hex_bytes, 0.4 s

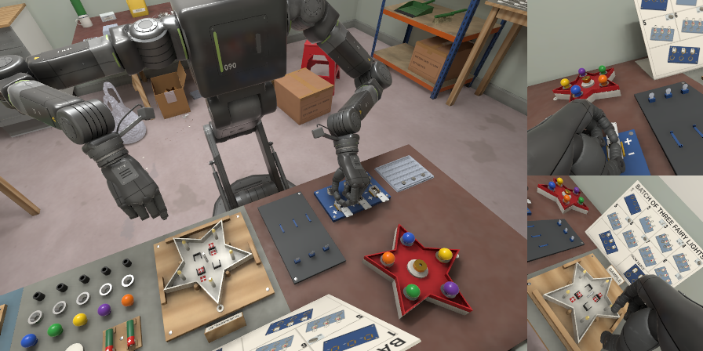R -272 468 344, 0 100 0, 67 0 -74, 17, tips 15 24 124, 15 69 125, 7 43 74, -10 40 66, -21 39 60. L 161 611 440, -32 89 -34, -48 16 86, 0, tips 17 -38 106, 19 -54 108, 7 -43 69, -10 -41 61, -21 -40 55. Base. Camera 1420, -6 74 67, 100 8 0

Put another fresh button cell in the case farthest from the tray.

800800800800800800D388008008008008008008008008008008008008008008007E6802839800800800FFF800800800800800800800800800800800800800800800800800800
